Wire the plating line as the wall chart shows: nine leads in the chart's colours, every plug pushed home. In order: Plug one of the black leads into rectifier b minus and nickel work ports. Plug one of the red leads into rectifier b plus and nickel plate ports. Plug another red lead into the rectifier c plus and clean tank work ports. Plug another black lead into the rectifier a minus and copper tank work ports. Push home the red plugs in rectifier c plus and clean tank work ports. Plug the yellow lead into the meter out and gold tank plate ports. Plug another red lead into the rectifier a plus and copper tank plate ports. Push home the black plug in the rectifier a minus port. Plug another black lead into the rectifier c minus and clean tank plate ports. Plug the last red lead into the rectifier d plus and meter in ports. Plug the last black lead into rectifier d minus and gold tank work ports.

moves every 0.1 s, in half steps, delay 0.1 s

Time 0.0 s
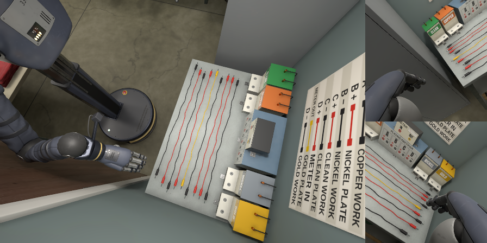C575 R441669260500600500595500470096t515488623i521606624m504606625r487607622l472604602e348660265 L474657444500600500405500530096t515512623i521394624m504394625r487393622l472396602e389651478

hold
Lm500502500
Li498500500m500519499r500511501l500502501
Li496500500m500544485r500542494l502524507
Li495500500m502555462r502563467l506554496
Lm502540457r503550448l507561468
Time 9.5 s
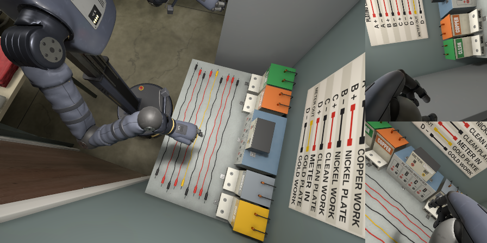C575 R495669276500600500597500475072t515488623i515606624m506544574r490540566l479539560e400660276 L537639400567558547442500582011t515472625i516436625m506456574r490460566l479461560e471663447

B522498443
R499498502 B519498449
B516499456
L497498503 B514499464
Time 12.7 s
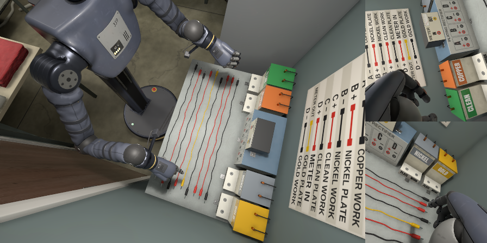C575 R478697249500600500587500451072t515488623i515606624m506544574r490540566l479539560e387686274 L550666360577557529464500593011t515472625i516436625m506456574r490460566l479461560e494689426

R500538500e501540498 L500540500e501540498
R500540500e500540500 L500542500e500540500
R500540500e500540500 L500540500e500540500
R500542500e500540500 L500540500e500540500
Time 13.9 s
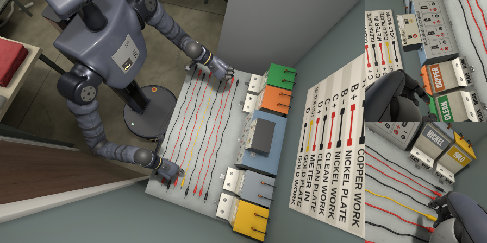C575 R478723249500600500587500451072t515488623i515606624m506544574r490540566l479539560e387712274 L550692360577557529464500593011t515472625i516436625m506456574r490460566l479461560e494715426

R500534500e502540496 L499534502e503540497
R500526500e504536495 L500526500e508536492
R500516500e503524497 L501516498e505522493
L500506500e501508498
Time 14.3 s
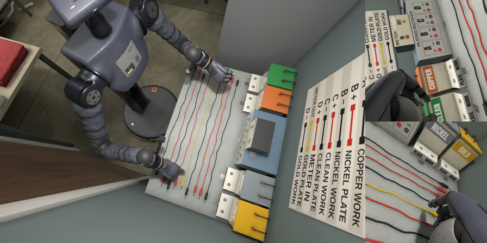C575 R478729249500600500587500451072t515488623i515606624m506544574r490540566l479539560e388719273 L550698360577557529465500593011t515472625i516436625m506456574r490460566l479461560e495722425

hold
hold
hold
hold
R504500495497500501500 L502506501500496500500
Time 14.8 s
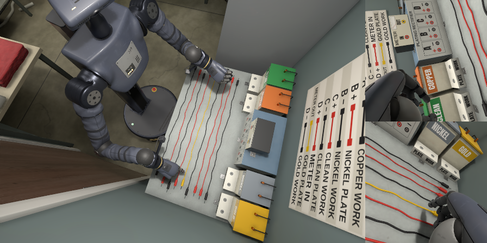C575 R478729249500600500587500451072t515488623i515606624m506544574r490540566l479539560e388719273 L550698360577557529464500593011t515472625i516436625m506456574r490460566l479461560e495722425

R511496490492498503500t500504501i500496501 L506512501500492500500
R524490480484496506500t500512501i500489501 L513520501500486500500
R535484470478496510500i500488501 L520530504500480500500
R543478462473496512500t500513500i500487500 L525538507500474500500
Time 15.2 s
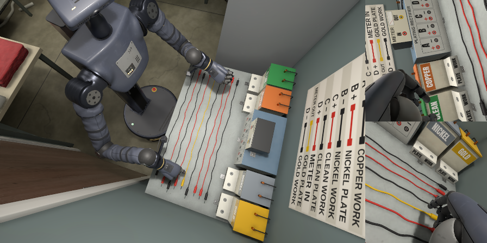C575 R481727246497600492588499453060t515496624i515597625m506544574r490540566l479539560e393717269 L552701360574557535457500590011t515472625i516436625m506456574r490460566l479461560e493723423

R549476458470494513500t500512500i500487500 L528542506500470500500
R552472457468494514500t500513500i500487500 L530542507500468500500
R552472455468494514500t500513500i500487500 L530542507500466500500
R554484456468492514500t500512500i500488500 L530544507500466500500
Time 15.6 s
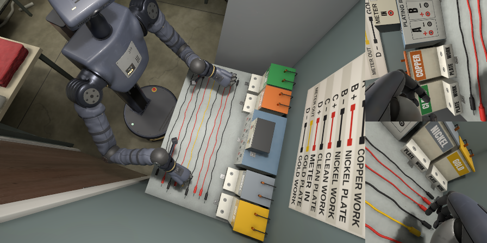C575 R492721236487594469590498457036t515511624i515581625m506544574r490540566l479539560e406711263 L558710363564558551438500578011t515472625i516436625m506456574r490460566l479461560e491725418

R558500458468492514500t500510500i500488500 L532544507500468500500
R559518460466494513500t500509500i500490500 L532544507500468500500e512494481
R559534460466494513500t500509500i500496500 L534544508500466500500e524486484
R561542461466492513500t500502499i500496499l500500499 L535544509500466500500e520488478
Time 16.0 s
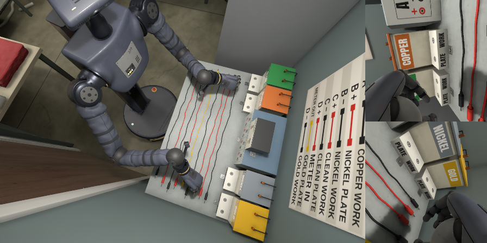C575 R504722226479582447592499462017t515524624i516567625m506543574r490540566l479539560e417708262 L564720365549558565420500560011t515472625i516436625m506456574r490460566l479461560e493724413

R563542462468492514500t502518494i503479493m500500498r500500498l500500498 L534544508500468500500
R557540468471492511500t500504499i500496499m501500500r500500499l500500499 L527542508500470500500
R549532473474494508500t502518495i502486495m500500498r500500498l500500499 L524534506498474499500
R534524482480496506500t499493503i498511504m500500501r500500501l500500501 L517524505500482500500
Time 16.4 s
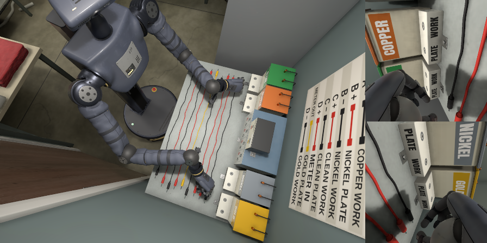C575 R516730217475565428594500467000t516535622i517556622m506543573r490540565l479539559e428706265 L570730367532558575408500539011t515472625i516436625m506456574r490460566l479461560e495722406

R521514492488496503500t500502500i500498500m499500500r499500500l501500500 L511514505500490500500
R510506498t499489503i498511503m500500502r500500501l500500501
hold
R500500500500500500500t499494502 L500500500500500500500
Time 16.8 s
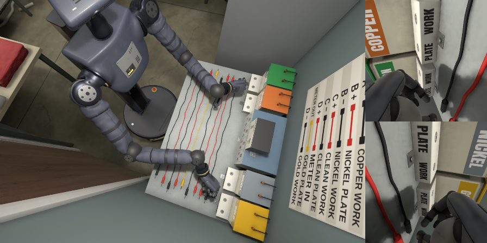C575 R521732215474558423595500469005t516532623i516560624m506543574r490540565l479539559e430706267 L572732368527558577406500533011t515472625i516436625m506456574r490460566l479461560e495721404

hold
L500500500
R500502500 L500500500
R498506495 L501506503
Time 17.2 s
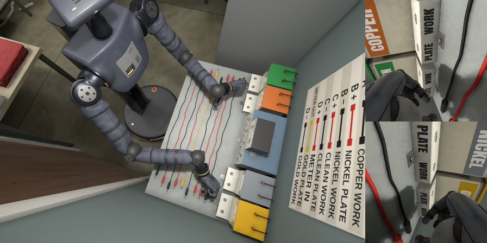C575 R521732215474558423595500469011t515528625i516565625m506543575r490540566l478539559e431706267 L572732368527558577405500533011t515472625i516436625m506456574r490460566l479461560e495721404

R496514489500502500500 L501514507
R496524483498504499500 L503524512500498500500
R496530483 L505530513
R499530488 L502530510
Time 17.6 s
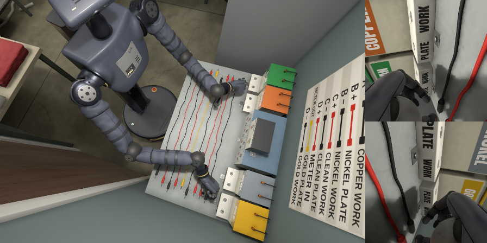C575 R520736212473558423594500467011t515528625i516565625m506543575r490540566l478539559e431706267 L573736369526558577405500532011t515472625i516436625m506456574r490460566l479461560e494722406

R498524495t500506500i500497501 L500524504t500495500i500504500
R500516500t500507500 L500516500t500494500i500505500
R500510500t500506500i500495500 L500508500t500494500i500505500
R500508500499502502500t501506500i501492500 L500508500t501494500i501506500
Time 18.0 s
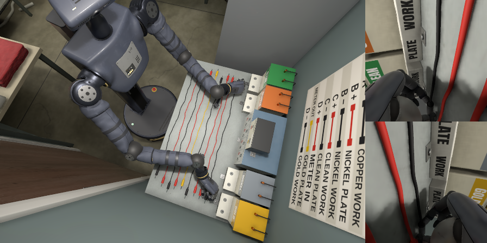C575 R520740211473558423594499467005t514533625i515563626m506543574r490540566l478539559e431707268 L573740370526558577405500532006t514468625i515438626m506456574r490460566l479461560e493722406

Rt501506499i501492499 Lt501494500i501508500
Rt501506499i502490499 Lt500494499i501509499
R498508499502500501500t501507498i502489497m500500499 L499508502t501494498i502509497r500500499
Rt502517494i504478492m500500497r500500498l501500498 Lt502483493i503519492m500500497r500500497l500500498
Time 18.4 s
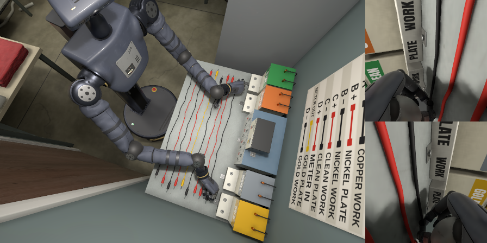C575 R520740211473557422594499466001t515537625i515561627m506543574r490540566l478539559e432707268 L573740370527558577405501532001t514464625i515440627m506456574r490460566l479461560e493722406

Rt503526488i506469485r500500497 Lt504474488i506529486l501500497
Rt504528487i507468484m500500497l501500497 Lt503473488i506531485m500500497r500500497
Rt504529487i506468485m500500497r500500497 Lm500500497r500500497l501499497
Rt504528487m500500497r500500497l501500497 Lm500500497r500500497
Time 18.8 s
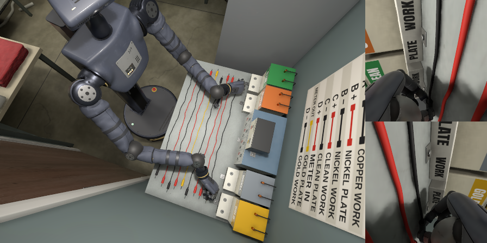C575 R520740211473557423594499466000t514538624i515559626m506544571r490540563l479539557e432707268 L573740370527558577405501532000t515461624i515440626m506456571r490460563l479461557e493722406

R497502501m500500497r500500497 L498502499i506531485m500500497r500500497l500500498
R498494504m500500497r500500497l500500498 L496494498m500500497r500500497l500500498
R499476508503502499500i506468484m500500497r500500497l500500498 L492476492502502501500
R495458511506502496500t504525490i505471487m500500497l500501498 L488460488500508500500t503477490i505528487m500500497r500499497l500499498
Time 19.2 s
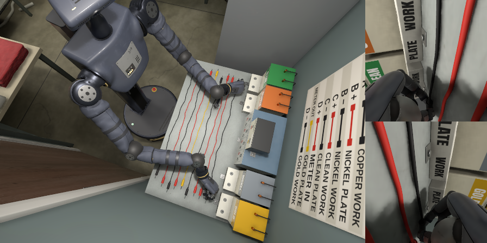C575 R520740211473557423594499466000t514538624i516559627m506544568r491540560l479539554e431707268 L573740370526558577405500532000t514462624i516441626m506456568r491460560l479460554e493722406

R490448513510504491500t503517494i503479492m500500497r499501498l500501498 L478450486500516500500t502485494i503520492m500500497l500499498
R485446515515508487500t502514496i502483494m500500497 L471448487500522500500t502489496i502516494m500500497l500499498
R479446517521510483500t502514495m500501498l500501499 L463450486500530500500m500499497r499499499
R476446516523512482500t502515495r500501499e480494485 L459452484500536500500t503487496l500499499
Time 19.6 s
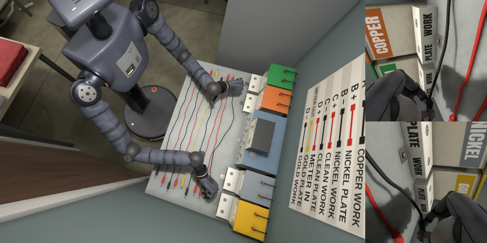C575 R518728215475566430592495462000t515537625i515559626m506544564r490541557l479540552e428706266 L568728367537558573410500545000t514464624i516441626m506456564r491459557l478459552e492724410

R472448514524512480500m500501499l500501499 L456452485500536500500t503485495i503516494r499499499
R472448514523512477500 L456452485500536500500t502486496i503515495r500499499e502500536
R471450516525514478500r500502499 L458452486500538500500t502483494i503517494r500499499
R473450517524514480500 L460454487500538500500t502480493i503520492
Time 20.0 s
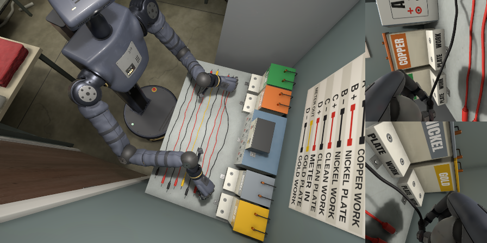C575 R512718219481581445587488453000t515537625i515559627m506545563r490542556l478541551e424706263 L559718362556557560426501568001t515464624i517441626m506455562r490458556l478458551e492724418

R473450517524512480500 L460454487500536500500t502482494i502519493
R472450514524512480500 L460452487502536501500t502485495i502516494
R470450513524512480500 L460452487502536501500t502486496i503515495
R472452514525512478500 L460452487499536502500t502485495i503517494
